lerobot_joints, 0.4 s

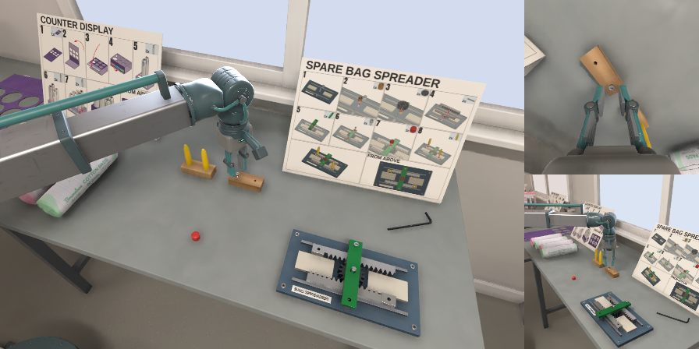R joints 40 90 169 169 0 -91 -100, 656 -518 58, -1 0 -100, -86 51 0, 23. Torso joints 591. Base. Camera 178 -721 617, 64 18 -75, 29 -96 2
{"j1.pos": 40.4, "j2.pos": 90.3, "j3.pos": 168.9, "j4.pos": 168.8, "j5.pos": -0.3, "j6.pos": -90.5, "j7.pos": -99.9, "grip.pos": 24, "t1.pos": 591.0, "forward.pos": 0.0, "left.pos": 0.0, "turn_left.pos": 0.0}

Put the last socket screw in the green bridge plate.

{"j1.pos": 40.4, "j2.pos": 89.7, "j3.pos": 168.9, "j4.pos": 168.8, "j5.pos": -0.3, "j6.pos": -89.9, "j7.pos": -99.8, "grip.pos": 24, "t1.pos": 591.0, "forward.pos": 0.0, "left.pos": 0.0, "turn_left.pos": 0.0}
